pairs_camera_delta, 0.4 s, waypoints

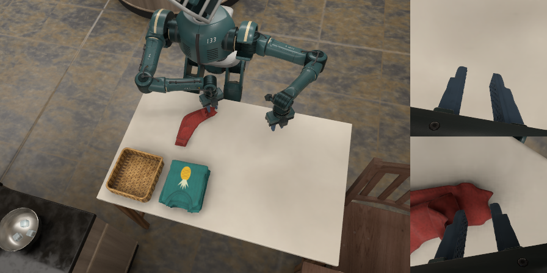R 37 -147 1626, 7 47 88, 91 -40 14, 30. L 322 -44 1410, 8 46 88, 94 -32 8, 30. Base. Camera 1407, -8 -46 -88

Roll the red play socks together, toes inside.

R: position x=+1 y=+10 z=+15 rotation rx=+0.3 ry=+0.5 rz=-0.3 | L: position x=+0 y=+0 z=+0 | base forward=+0 left=+0 turn_left=+0.0
